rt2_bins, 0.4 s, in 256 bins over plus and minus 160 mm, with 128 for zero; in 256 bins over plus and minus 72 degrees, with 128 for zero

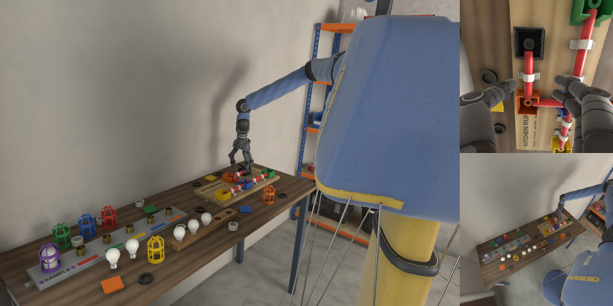R 543 -700 89, 0 -1 -100, -89 46 -1, 70, tips 0 -50 177, 15 43 178, -15 43 178. Base. Camera 239 963 744, 20 -92 -32, -97 -23 5

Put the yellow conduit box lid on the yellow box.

0 172 139 137 128 128 78 131 128 129 129 128 128 128 128 128 128 128 128 128
